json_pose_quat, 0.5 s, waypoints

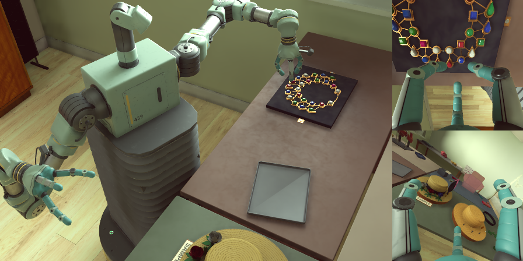R 314 -383 294, 90 43 -7, 43 -90 6, 142, tips 0 -82 147, 71 41 147, -71 41 147. L 170 645 109, 12 5 -99, 77 -64 6, 48, tips 0 31 147, 28 -17 147, -28 -16 146. Base. Camera 1154 -557 1222, -60 43 -68, 62 78 -6
{"right": {"position": [0.314, -0.383, 0.294], "rotation": [0.131, -0.709, -0.180, -0.669], "gripper": 0.142, "thumb": [0.000, -0.082, 0.147], "index": [0.071, 0.041, 0.147], "middle": [-0.071, 0.041, 0.147]}, "left": {"position": [0.170, 0.645, 0.109], "rotation": [0.006, 0.902, 0.427, 0.064], "gripper": 0.048, "thumb": [0.000, 0.031, 0.147], "index": [0.028, -0.017, 0.147], "middle": [-0.028, -0.016, 0.146]}, "base": [0.000, 0.000, 0.000]}

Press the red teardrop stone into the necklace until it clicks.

{"right": {"position": [0.314, -0.383, 0.293], "rotation": [0.132, -0.709, -0.180, -0.669]}, "left": {"position": [0.213, 0.594, 0.167], "rotation": [0.029, 0.881, 0.418, 0.221], "gripper": 0.050, "thumb": [0.000, 0.032, 0.147], "index": [0.029, -0.017, 0.147], "middle": [-0.029, -0.016, 0.146]}}
